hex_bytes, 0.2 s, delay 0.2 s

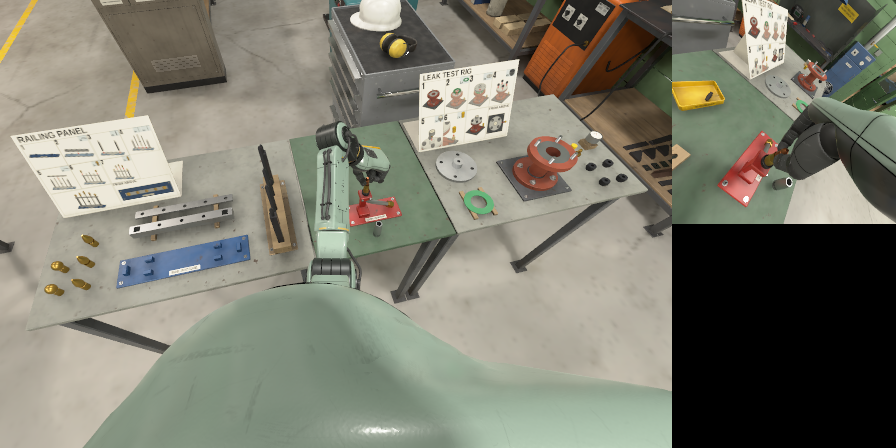R 101 735 608, -1 100 1, 94 1 35, 0, tips 19 43 148, 22 68 150, 8 54 76, -14 52 67. Base. Camera 1791, 0 86 52, 100 0 0

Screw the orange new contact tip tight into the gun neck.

800800800805800B55FFF800800800800800800800800800800800800800800800
